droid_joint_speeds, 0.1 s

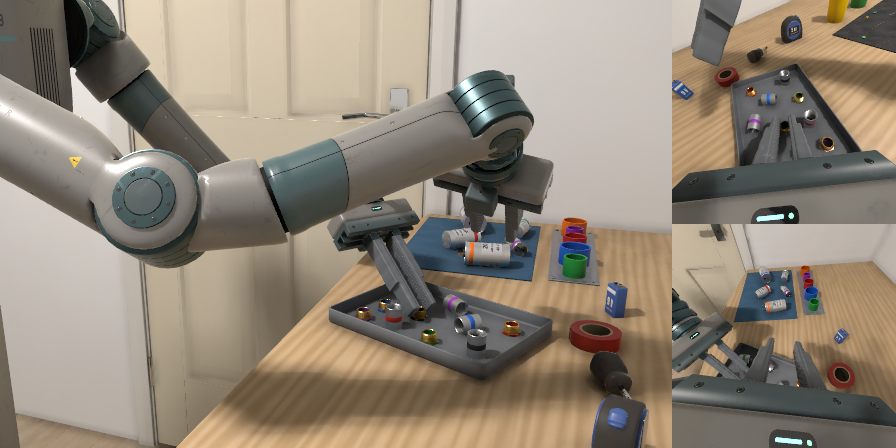R joints 61 8 -29 56 -106 84 -45, 799 11 140, 10 76 -64, 95 -26 -16, 36. L joints 33 17 -37 101 -142 66 -2, 702 0 26, 54 -55 -64, -72 -70 0, 18. Torso joints 684. Camera 750 -861 376, -18 95 -27, 98 19 0

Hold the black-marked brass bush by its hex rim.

[0.00, 0.00, 0.00, 0.00, 0.00, 0.00, 0.00, 0.72, 0.00, 0.00, 0.00, 0.00, 0.00, 0.00, 0.00, 1.00, 0.000]
